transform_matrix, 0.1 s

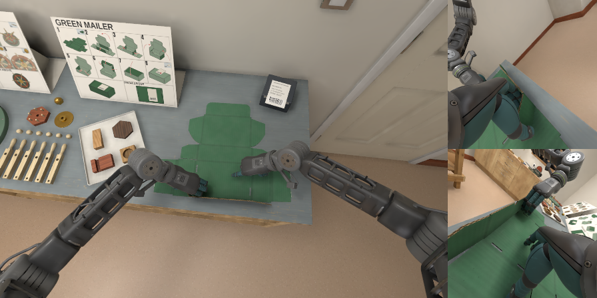R 424 -95 832, 6 1 -100, -1 100 1, 68, tips 14 -14 122, 17 106 124, 5 33 83, -9 30 78. L 369 118 854, 10 0 -99, 32 95 3, 52, tips 16 -13 124, 21 -80 125, 4 -80 125, -12 -81 122. Base. Head 0 69. Camera 217 0 1618, 36 0 -93, 0 -100 0
right matrix: -0.998 -0.006 0.061 0.424 -0.006 1.000 0.006 -0.095 -0.061 0.006 -0.998 0.832; gripper: 0.068; thumb: 0.014 -0.014 0.122; index: 0.017 0.106 0.124; middle: 0.005 0.033 0.083; ring: -0.009 0.030 0.078
left matrix: -0.943 0.315 0.103 0.369 0.317 0.949 -0.001 0.118 -0.098 0.032 -0.995 0.854; gripper: 0.052; thumb: 0.016 -0.013 0.124; index: 0.021 -0.080 0.125; middle: 0.004 -0.080 0.125; ring: -0.012 -0.081 0.122
base: 0.000 0.000 0.000
head: -0.001 1.200

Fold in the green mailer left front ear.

right matrix: -0.999 -0.013 0.046 0.416 -0.013 1.000 0.001 -0.098 -0.046 0.001 -0.999 0.819; gripper: 0.053; thumb: 0.017 -0.011 0.124; index: 0.021 0.104 0.125
left matrix: -0.908 0.415 0.050 0.370 0.416 0.909 0.004 0.091 -0.043 0.025 -0.999 0.855; gripper: 0.051; thumb: 0.015 -0.013 0.124; index: 0.021 -0.081 0.125
head: 0.002 1.199
